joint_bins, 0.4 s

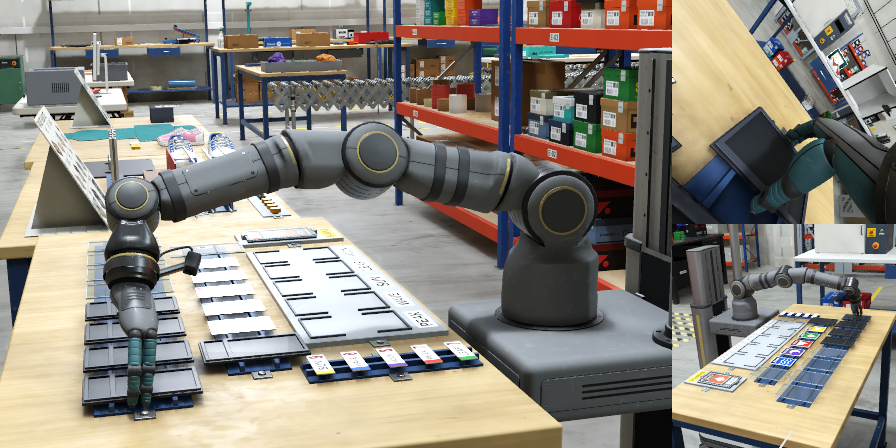R joints 7 68 25 38 16 70 -95, 630 124 9, 11 2 -99, 1 100 2, 80, tips 13 -7 104, 18 85 105, 3 86 105. Torso joints 499. Base. Camera 659 1268 423, -22 -95 -20, -97 23 -2

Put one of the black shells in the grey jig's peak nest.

140 104 131 162 131 121 125 206 128 128 128 128 128 128 128 128 128 128 128 128 128
